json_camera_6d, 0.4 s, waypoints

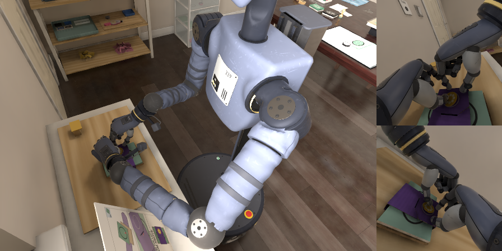R -273 73 931, -31 71 64, -85 9 -51, 9, tips 16 28 125, 15 61 125, 6 44 73, -10 40 66, -21 39 59. L -301 83 914, -18 12 98, 68 73 4, 23, tips 15 -21 124, 15 -74 125, 6 -43 75, -10 -40 67, -21 -39 60. Base. Camera 821, 3 -65 -76
{"right": {"position": [-0.273, 0.073, 0.931], "rotation": [0.424, 0.700, -0.575, -0.852, 0.094, -0.514], "gripper": 0.009, "thumb": [0.016, 0.028, 0.125], "index": [0.015, 0.061, 0.125], "middle": [0.006, 0.044, 0.073], "ring": [-0.010, 0.040, 0.066], "little": [-0.021, 0.039, 0.059]}, "left": {"position": [-0.301, 0.083, 0.914], "rotation": [0.708, -0.672, 0.216, 0.682, 0.730, 0.038], "gripper": 0.023, "thumb": [0.015, -0.021, 0.124], "index": [0.015, -0.074, 0.125], "middle": [0.006, -0.043, 0.075], "ring": [-0.010, -0.040, 0.067], "little": [-0.021, -0.039, 0.060]}, "base": [0.000, 0.000, 0.000]}

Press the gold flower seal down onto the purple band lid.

{"right": {"position": [-0.272, 0.038, 0.941], "rotation": [0.453, 0.689, -0.566, -0.862, 0.176, -0.476], "gripper": 0.005, "thumb": [0.015, 0.032, 0.125], "index": [0.015, 0.061, 0.125], "middle": [0.006, 0.044, 0.074], "ring": [-0.010, 0.040, 0.065], "little": [-0.021, 0.040, 0.059]}, "left": {"position": [-0.301, 0.087, 0.917], "rotation": [0.708, -0.673, 0.214, 0.683, 0.730, 0.035], "gripper": 0.035, "thumb": [0.013, -0.008, 0.125], "index": [0.015, -0.075, 0.125], "middle": [0.006, -0.043, 0.075], "ring": [-0.010, -0.040, 0.066], "little": [-0.021, -0.039, 0.060]}, "base": [0.000, 0.000, 0.000]}
